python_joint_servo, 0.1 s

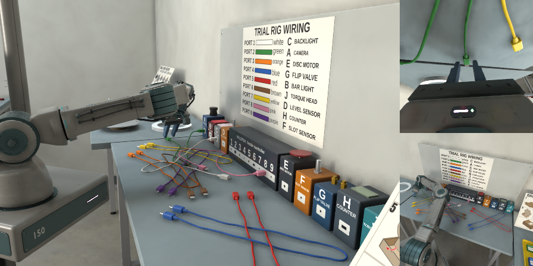R joints -41 79 81 68 -56 63 -44, 157 681 880, -42 28 -86, -56 -83 1, 30. Torso joints 474. Base. Camera 768 -618 1237, -33 91 -24, 94 34 0
arm.servo_j([-0.713, 1.383, 1.415, 1.181, -0.973, 1.103, -0.770])
arm.gripper.move(0.030)
torso.move(0.474)
base.move(0.000, 0.000, 0.000)

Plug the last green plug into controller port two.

arm.servo_j([-0.704, 1.405, 1.414, 1.198, -0.996, 1.078, -0.763])
